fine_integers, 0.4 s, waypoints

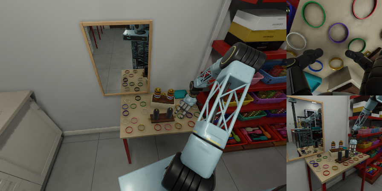R 563 -455 48, -1 2 -100, -31 95 2, 59, tips 0 -42 166, 30 125 157, 0 40 168, -30 125 157. Base. Camera 17 175 956, 66 -24 -71, -34 -94 0
56334,-45524,4769,4965,-30979,-326,5862,0,-4181,16564,3034,12518,15658,0,4011,16823,-3034,12518,15658,0,0,0

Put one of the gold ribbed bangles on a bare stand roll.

48936,-38728,4918,4944,-30973,-377,5909,0,-4216,16569,3034,12519,15673,0,4034,16790,-3034,12519,15674,6,0,0
